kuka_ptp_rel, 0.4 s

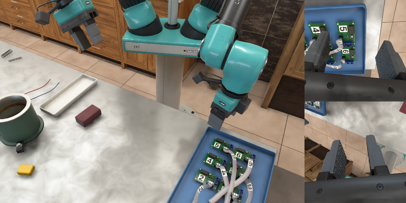R joints -11 26 95 8 43 7, 648 -167 1083, 26 46 -85, -1 -88 -48, 34. L joints -6 47 86 -19 52 74, 703 216 906, -2 -8 -100, -82 57 -3, 72. Camera 1184 95 1395, -72 -13 -68, -16 99 -1

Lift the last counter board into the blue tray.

L: PTP_REL {A1 0.88, A2 -9.58, A3 4.75, A4 -1.62, A5 4.47, A6 -39.67}
L: GRIP(92.2)
